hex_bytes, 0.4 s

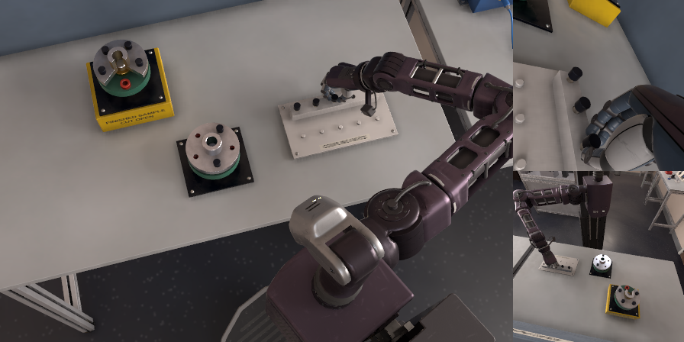R 181 1291 680, 0 100 0, -87 0 49, 9, tips 12 29 104, 20 51 105, 5 50 104, -9 33 54, -18 33 48. Base. Camera 2195, 0 93 36, 100 0 0

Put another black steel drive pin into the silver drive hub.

80A808593800805757FFF8008008008008008008017F08028017FF7EF7F880E7DD800800800
